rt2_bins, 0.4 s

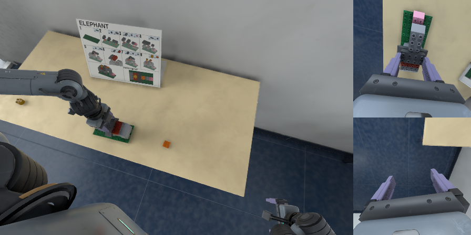R 329 -330 110, 0 0 -100, 84 54 0, 94. L 217 431 123, 0 0 -100, 92 39 0, 57. Base. Camera 205 34 836, 29 22 -93, 60 -80 0

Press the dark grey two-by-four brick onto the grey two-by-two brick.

0 128 128 128 128 128 128 0 128 129 124 128 128 128 128 128 128 128
